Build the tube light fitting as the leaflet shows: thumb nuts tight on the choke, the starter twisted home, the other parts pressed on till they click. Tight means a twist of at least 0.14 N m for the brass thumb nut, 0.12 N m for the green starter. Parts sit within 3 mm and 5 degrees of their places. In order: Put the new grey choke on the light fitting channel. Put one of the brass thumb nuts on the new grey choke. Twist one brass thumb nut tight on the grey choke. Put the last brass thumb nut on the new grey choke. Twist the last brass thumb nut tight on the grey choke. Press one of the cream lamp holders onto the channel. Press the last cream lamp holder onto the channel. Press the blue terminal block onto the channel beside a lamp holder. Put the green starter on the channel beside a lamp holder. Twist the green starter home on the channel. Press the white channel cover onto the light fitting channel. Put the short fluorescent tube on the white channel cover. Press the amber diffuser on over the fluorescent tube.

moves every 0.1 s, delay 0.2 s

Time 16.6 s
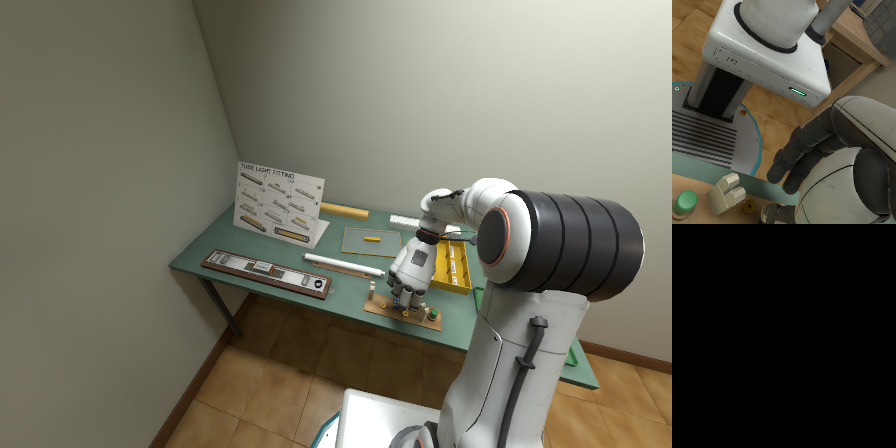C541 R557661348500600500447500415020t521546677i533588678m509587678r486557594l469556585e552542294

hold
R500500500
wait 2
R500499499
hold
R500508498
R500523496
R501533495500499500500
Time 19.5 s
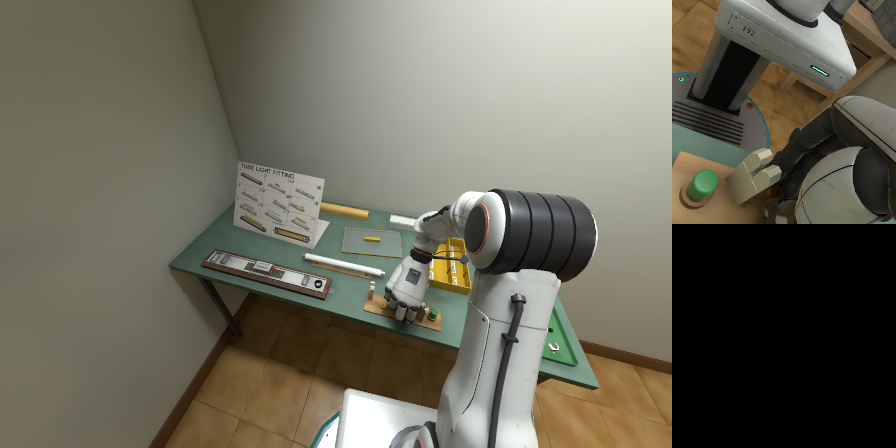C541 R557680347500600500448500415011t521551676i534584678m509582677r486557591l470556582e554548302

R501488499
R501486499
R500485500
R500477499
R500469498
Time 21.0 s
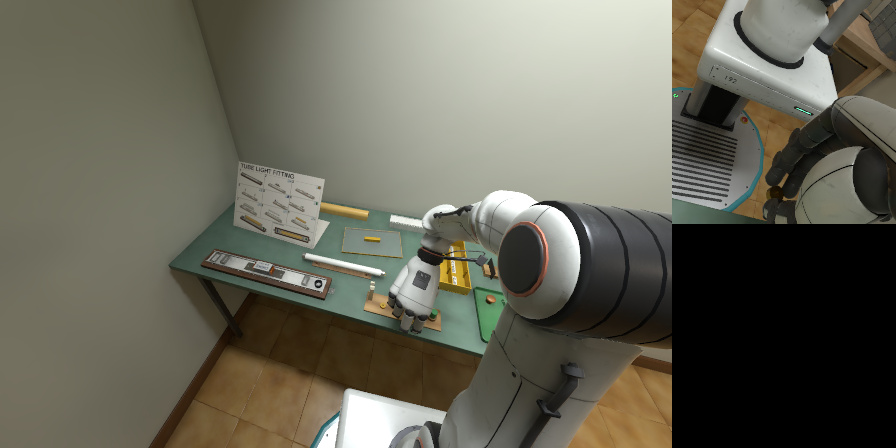C541 R555663332500600501448500415011t522551677i534584678m509582677r486557590l470556581e550537282

hold
B500505500
B501514500
B501525500
B501535500
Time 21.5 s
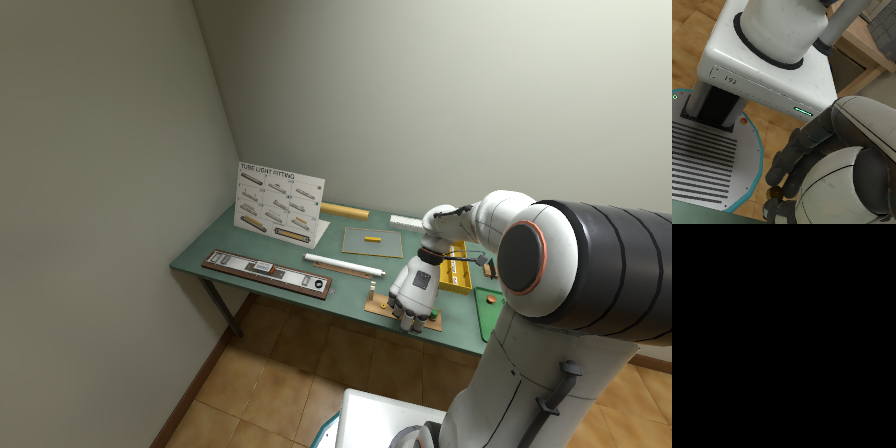C541 R554663332500600500448500415011t522551677i534584678m509582677r486557590l470556581e550537282

B502543501
B502550501
B502556501
B502562501
B503565500
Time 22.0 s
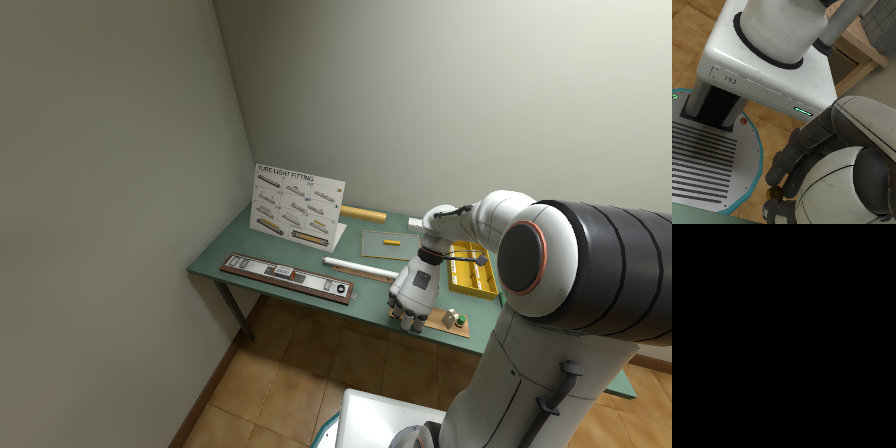C541 R554663332500600500448500415011t522551677i534584678m509582677r486557590l470556581e550537282

R500499499 B503567500
B502566501
B502565501
B502562501
B502557501
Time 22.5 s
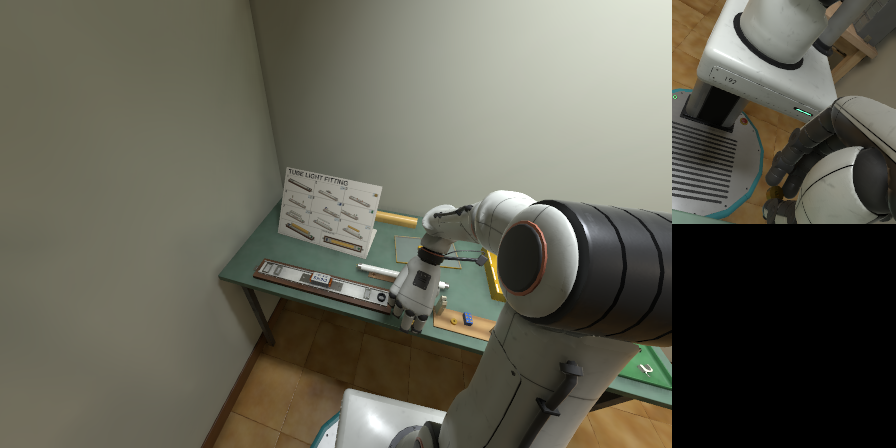C541 R555663332500600500448500415011t522551677i534584678m509582677r486557590l470556581e554537281

B502551500
B502543500
B502535500
B501525501
B501514501
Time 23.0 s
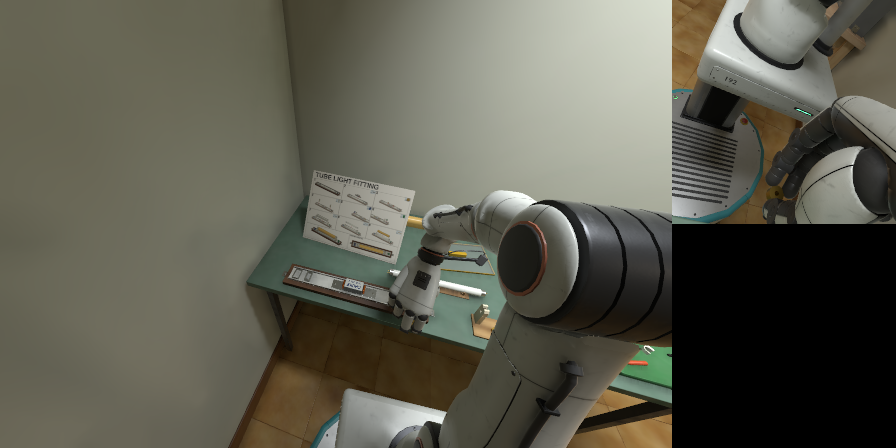C541 R555663332500600500448500415011t522551677i534584678m509582677r486557590l470556581e552537282

hold
hold
R501499499500500501500
hold
hold
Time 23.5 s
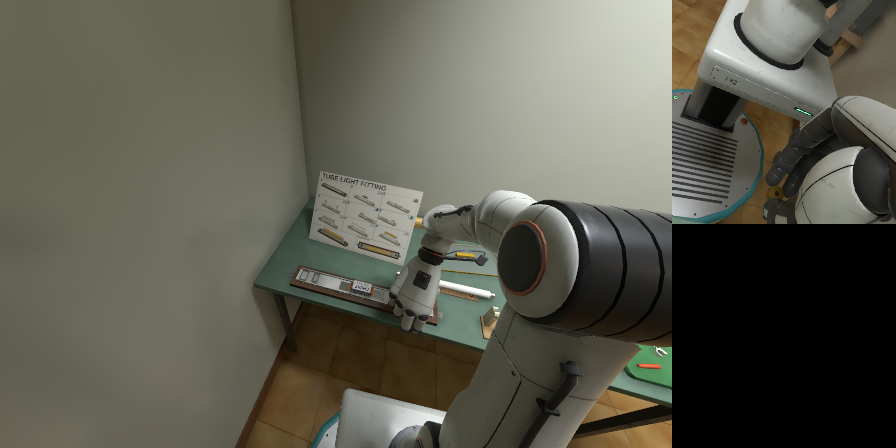C541 R555663332500600500448500415011t522551677i534584678m509582677r486557590l470556581e550537282

hold
R499499508501497500500
R498499517502493500500
R494500522503488499500
R492501522503484499500
R490500520502482499500
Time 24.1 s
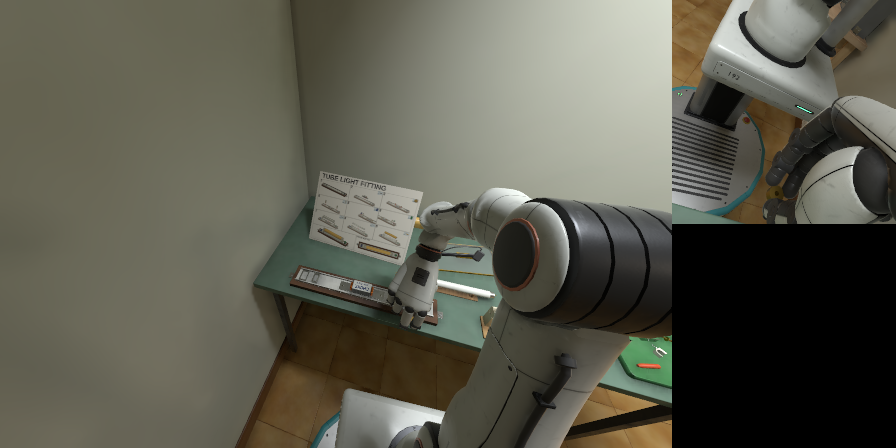C541 R554663337499600502454501411011t522551677i534584678m509582677r486557590l470556581e549539286

R490500517502482499500
R489500516502482499500
R489500516501482499500
R489500516501482500500
R489501516500482500500
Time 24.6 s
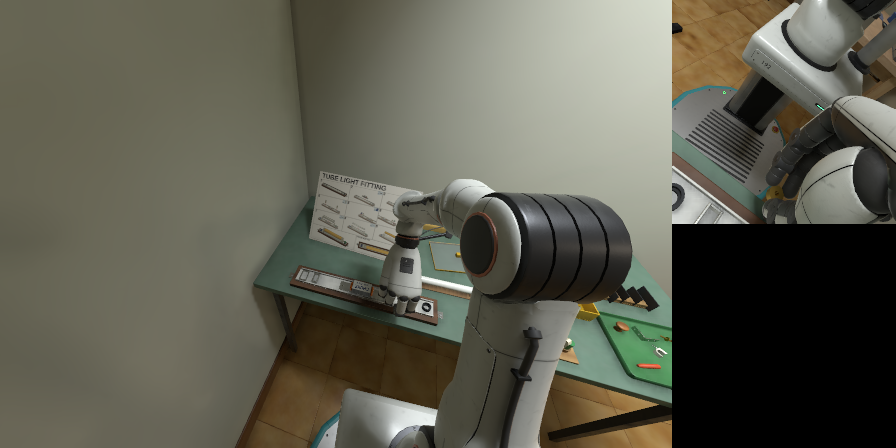C541 R549663347500600504484504401011t522551677i534584678m509582677r486557590l470556581e546541292

R490501516500482499500
R490501516500482499500
R489501516499482499500
R489503515498483499500
R491508513499485499500
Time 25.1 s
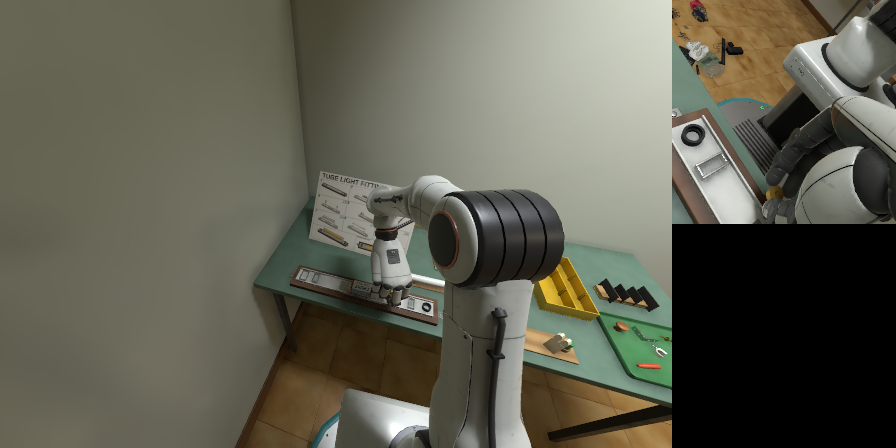C541 R543664357499600503519503402011t522551677i534584678m509582677r486557590l470556581e540545298

R493513510499489500500
R497514505500494500500t500502500
R500512500
R501506498
hold
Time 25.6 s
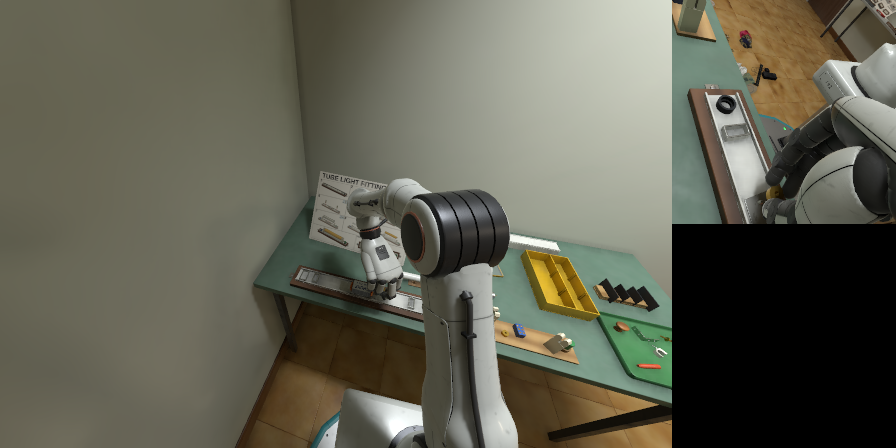C541 R539670363500600499542499409011t522551677i534584678m509582677r486557590l470556581e535550306

hold
hold
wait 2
R501498498
hold
R501499499
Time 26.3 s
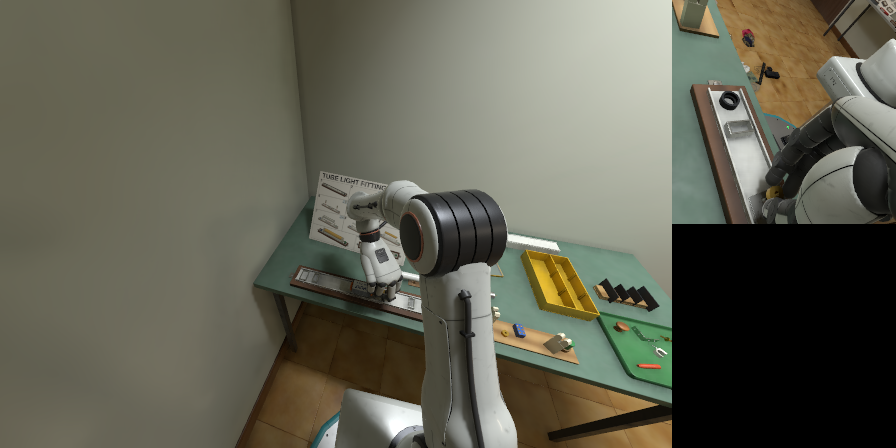C541 R539671363500600500542500409010t522551677i534584678m509582677r486557590l470556581e535550306

hold
hold
R500504499
R499508500500500499500
R500508500
R500505499
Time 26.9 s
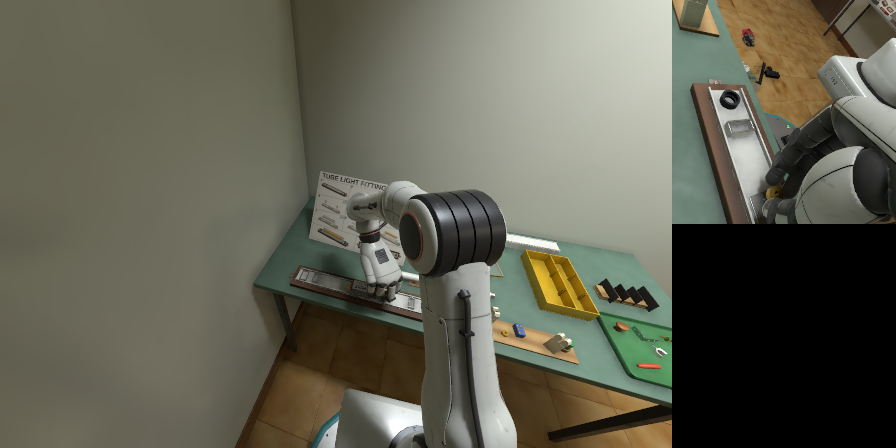C541 R538673363500600500542500409010t522551677i534584678m509582677r486557590l470556581e535550306

R501504498
R501503499
R501502499
hold
Rm500499500
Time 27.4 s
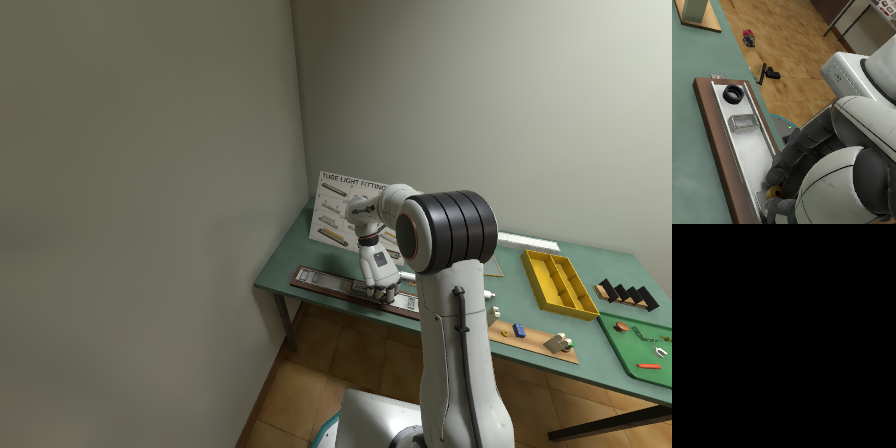C541 R538676363501600500542499409010t521551677i534584678m509582677r486557590l470556581e534552308

hold
R500499499500503500500t501503499i499498500m500498500
R501500499500518500500r500501498l500501498
R502501500500533501500t501504498i499497499m500497499r500501497l500501497
R503501500500540501500r500501497
R503501500500538501500t500505499i500497499r499501497l501501497
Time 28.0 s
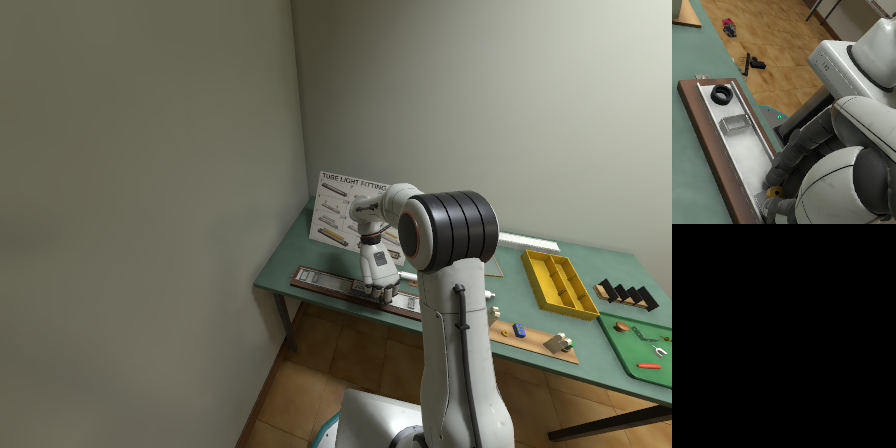C541 R539676363501600500524500403009t522552677i533583678m509581678r486558589l469557580e536553309

R502501500500523501500t501506499r499501497
R502500499500508501500m500497499r500501496l500501497
R501501499i499497499r500501497
Rr500501497l500500498
Rt501504499m500497499r500501499
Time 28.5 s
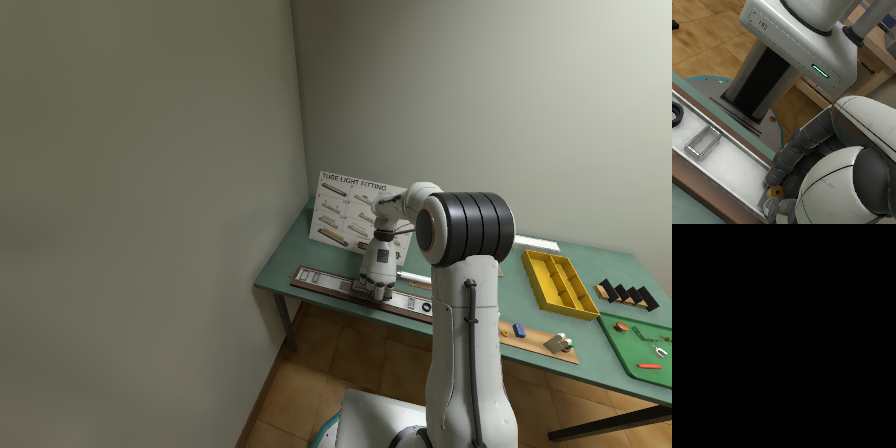C541 R539676363500600500480500402008t521553676i534583678m509581678r486559584l469558576e543554312

Rt500501500i500499500m500499500r500500501l500500501
Rt500499500i500501500m500501500
Rt500498500m500502500
Ri500502500
Ri500501500
R501499499
R501490500t500497501
R501482501t500497501
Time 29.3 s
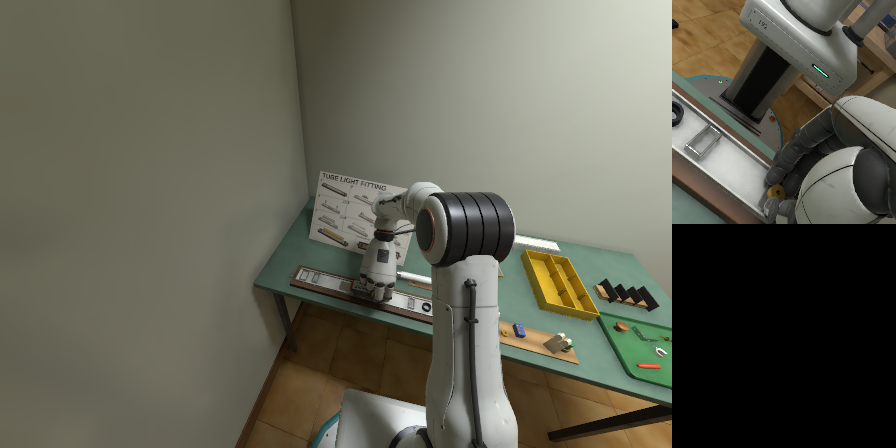C541 R539676363500600500480500402011t521553676i534585678m509584678r486559584l469558576e543554312

R501486500t500498500
Ri500499500m500501500r500498504l500500502
Rr500498507l500500504
Rl501498506
R501499500500498500500t500502500i500497500m500497500r500500506l502497507
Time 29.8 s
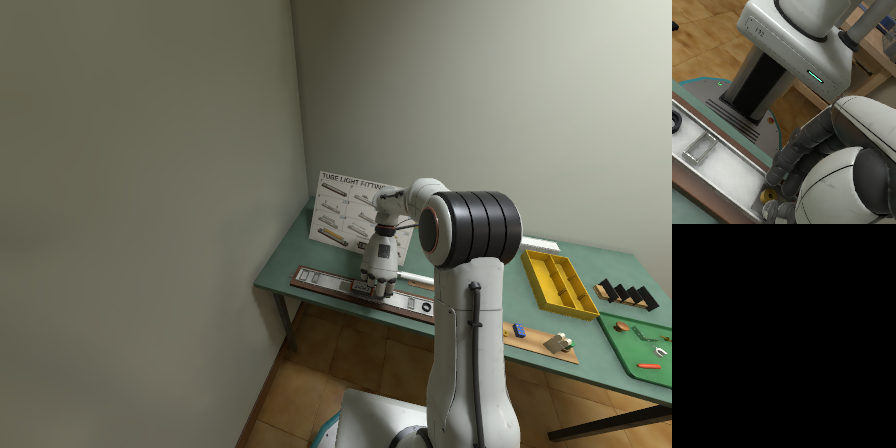C541 R539671364500600500481500402014t521549676i534585678m509584678r486558586l468558577e543553310

R500499502500487500500t500504500i500495500m500495500r500500504
R499500504500475500500i500495500m500495500
R498500503501469500500t500501500i500499500m499500500
R498500500501470500500t501507498i499496498m499497498r500500499l500501499
R498505498500482499500t500501500i500499500m500499500r499500500l500501500
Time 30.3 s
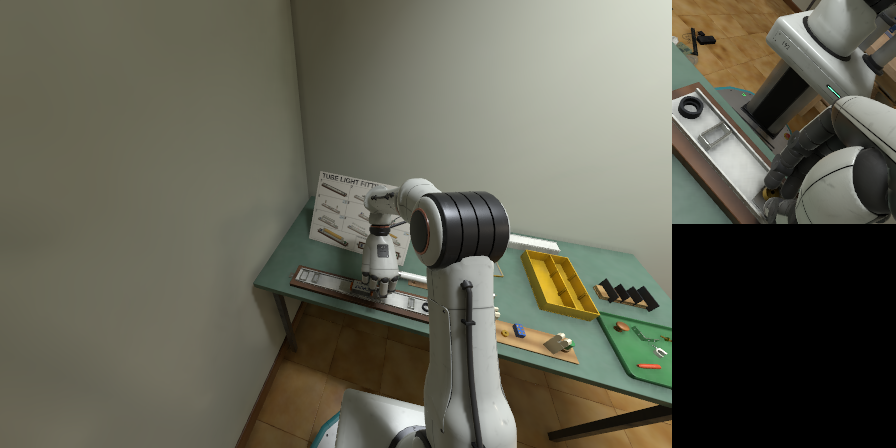C541 R539671365500600499506499400006t521553676i534580678m509580678r486557594l470555585e540554311

R500511499500497499500t501504499i499497499m500498499r500500499l500500499
R503509499501521500500t501511496i499494498m500495498r500500496l500500497
R504507500501542500500t502521492i498490496m499490495l501500496
R505506500500552501500t502516494i499492498r500500496l501501496
R506506500500554501500t501507497i499497499m500498499r500500496l501501496
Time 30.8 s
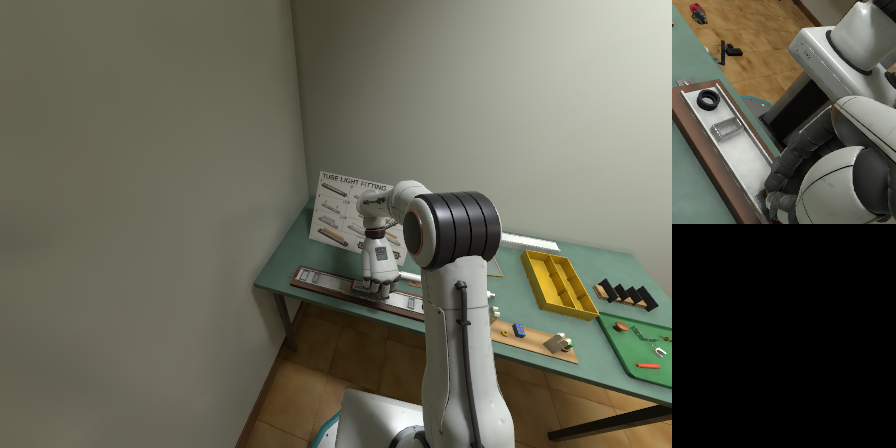C541 R539673365501600500507500400000t522561674i533574676m509575676r486557591l470556582e538554311

R506506498501554501500t501500500i500501501m501502501r500501496
R506506496501553502500t500494502i501505502m501504503r500501496l500501497
R505505495501551502500m500504502r500501496l500501497
R504505494501553501500m500502501r499501498l500501498
R503505494501552501500t501502499i501505502m500500499r499501500l500500501
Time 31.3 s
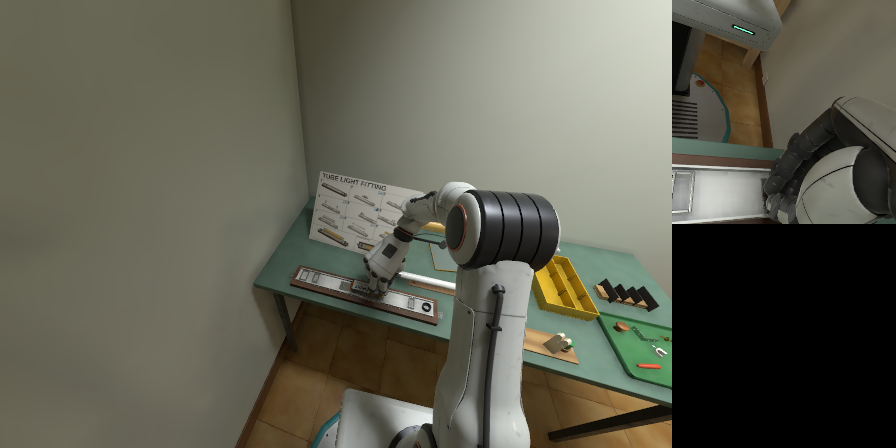C541 R541674365500600499414500449000t521556675i532572675m509577677r486558584l470558576e553549304

R502505493501553501500t501509497i501503501m500497498l500500501
R500504493501553500500t502512496i500501501m500495498r500502499l501500499
R499504493500552500500t501504499i501505502m500499500r500501496l501501497
R498504493501552500500t501497501i502508504m500503502
R497503493501549500500r500500499l501500500
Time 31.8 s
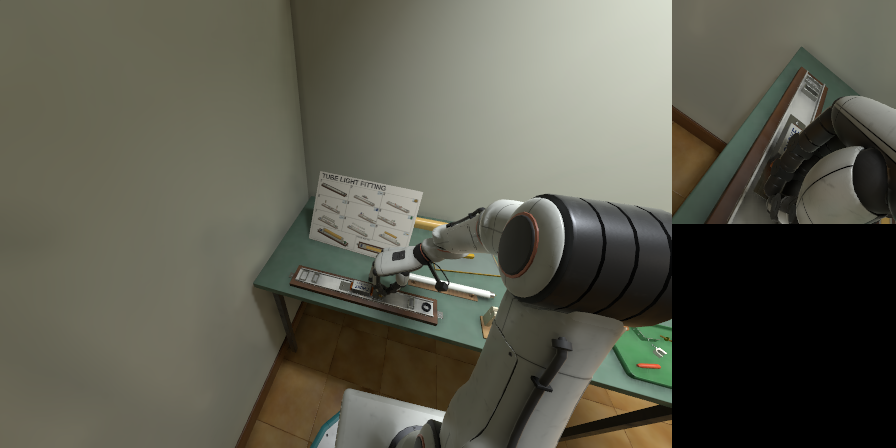C541 R541674363500600500406500535000t520558675i532570674m509574675r486560583l469558575e554540287

R498503494500530500500t501499500r500500502l500499502
R499504496500510500500r500500503l500499503
Rt501503499i502507503m500499500r500499504l500499503
Rt502509497i501504501m500497498r500500501l501500501
R499503498t502512497i501503501m500495498r500501498l501501499
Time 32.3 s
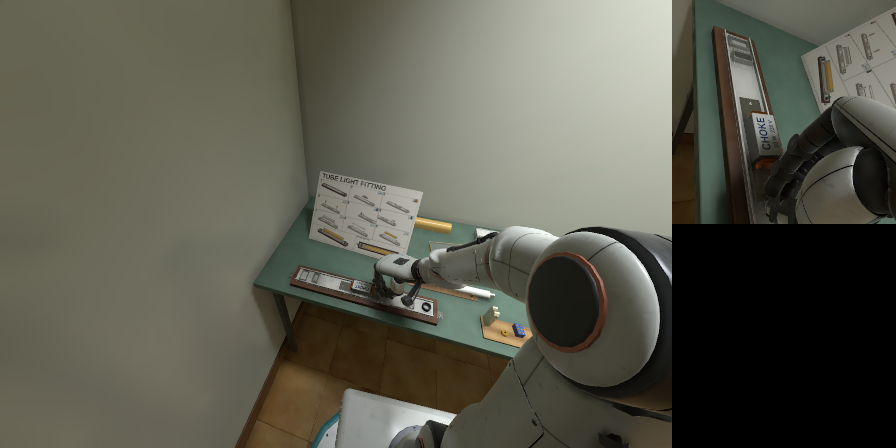C541 R541674361499600500440500580000t520554675i532570675m509577677r486559584l469558576e548534270

R499498498t501504499i501506502m500499500r500501496l501501497
R499493498500497500500t501497501i502507503m500503502l500501497
R500493500500479500500t500495502i501506503m500504502r500498506l500498505
R502496503500458500500i501504501
R504501504500449500500t500498501
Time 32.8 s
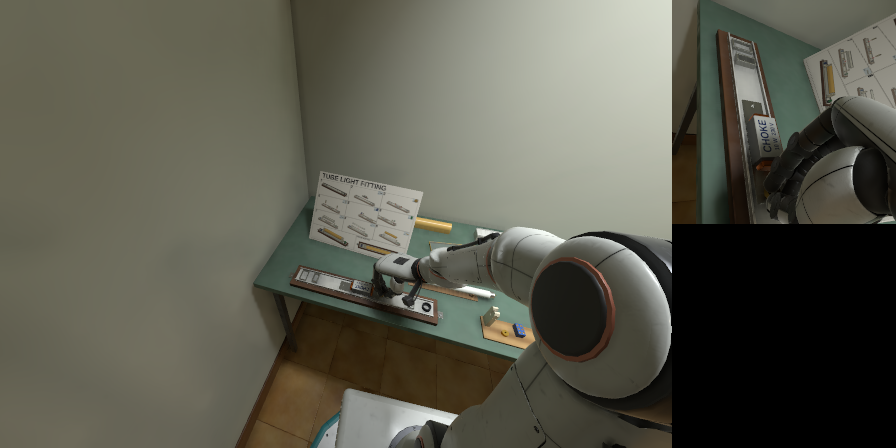C541 R540672361500600500435500576000t521557675i534577677m509576677r486559582l469559574e548534269

R503501504499447500500t501500500i500500499m500501500r500500503l500500502
R502501504499448500500i500499500r500500503l500500502
R501501504499448500500r500500503l501500502
R499501504498448500500r500500503l501500502
R498500504498448499500l501500502
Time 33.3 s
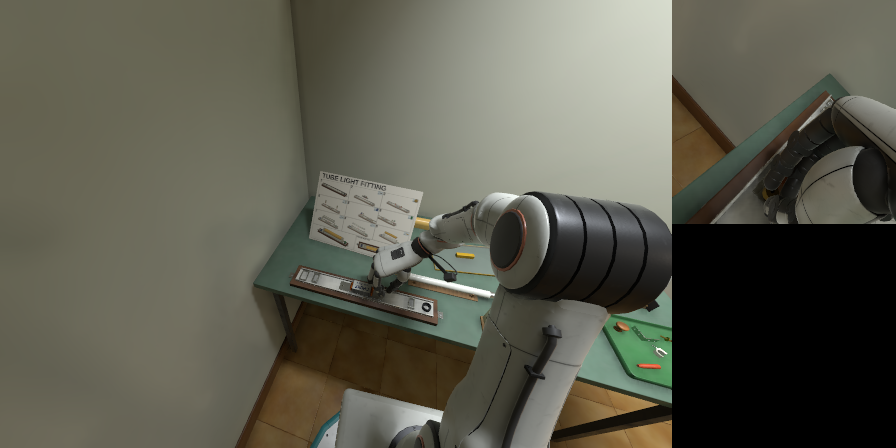C541 R541672363500600501400500491003t521554676i534579678m509579678r486558591l469556581e554541290

R497500503499448499500r500499502
R496500503499447499500l500499502
R496500502499448499500l500499501
R496500501500448499500
R495500499500448499500
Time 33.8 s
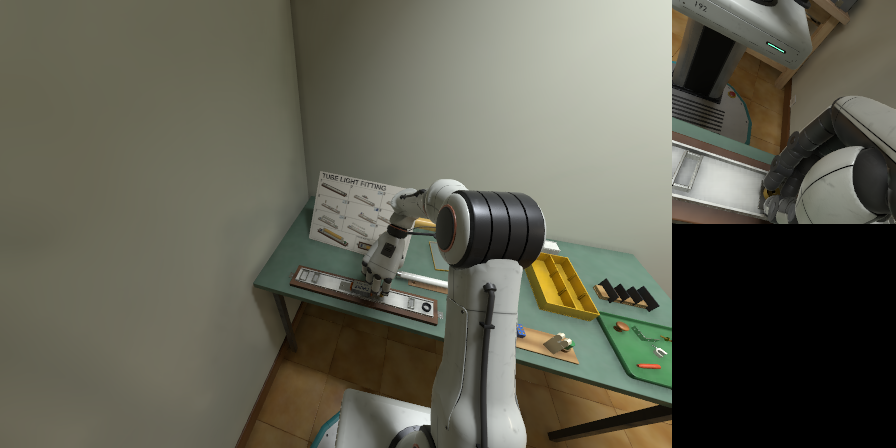C541 R540672365499600500463500407003t522554676i534578678m509579678r486557594l470555585e546553310

R495500499500452499500
R497506499500471499500
R499511499500494499500
R503510500500521499500
R504510501501542500500i500503501
